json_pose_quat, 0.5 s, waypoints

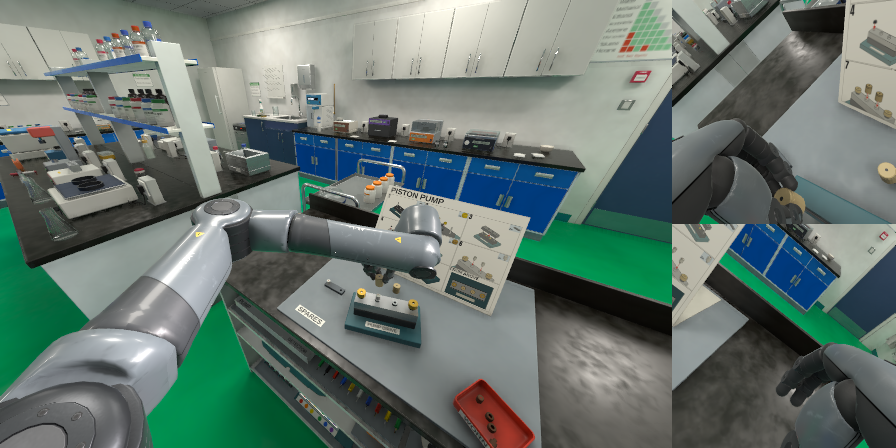R 489 -414 222, 0 1 -100, 97 -22 0, 56, tips 17 11 124, 27 83 125, 6 83 124, -16 83 121. L 585 103 152, -2 -10 -100, -42 -90 10, 12, tips 17 -32 123, 25 -59 124, 6 -62 125, -13 -41 58. Base. Camera 133 36 583, 78 34 -52, 40 -92 0
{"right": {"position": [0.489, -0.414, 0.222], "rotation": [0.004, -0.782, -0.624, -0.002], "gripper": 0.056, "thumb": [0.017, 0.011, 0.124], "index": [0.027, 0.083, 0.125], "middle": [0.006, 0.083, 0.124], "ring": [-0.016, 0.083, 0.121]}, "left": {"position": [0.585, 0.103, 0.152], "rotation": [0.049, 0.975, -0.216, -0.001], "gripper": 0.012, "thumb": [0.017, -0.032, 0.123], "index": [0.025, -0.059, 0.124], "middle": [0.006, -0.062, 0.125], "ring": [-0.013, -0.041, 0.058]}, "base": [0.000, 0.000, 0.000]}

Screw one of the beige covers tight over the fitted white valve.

{"right": {"position": [0.489, -0.415, 0.221], "index": [0.027, 0.082, 0.125], "ring": [-0.015, 0.084, 0.121]}, "left": {"position": [0.559, 0.100, 0.140], "rotation": [0.046, 0.997, -0.059, -0.001], "gripper": 0.000, "thumb": [0.018, -0.047, 0.118], "index": [0.024, -0.050, 0.121], "middle": [0.006, -0.054, 0.121], "ring": [-0.013, -0.042, 0.057]}}
